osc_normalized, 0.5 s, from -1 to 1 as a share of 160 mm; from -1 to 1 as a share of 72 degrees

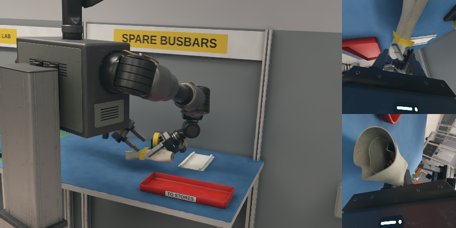R 467 23 949, -60 55 -58, -71 -2 70, 18. L 438 62 1002, 49 -59 -64, 87 31 39, 57. Base. Camera -697 -1003 1514, 76 60 -23, 63 -78 4

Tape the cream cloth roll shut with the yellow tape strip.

[0.000, 0.000, 0.000, 0.000, 0.000, 0.000, 0.73, -0.067, -0.040, -0.098, 0.064, -0.233, 0.049, -0.03, 0.000, 0.000, 0.000]
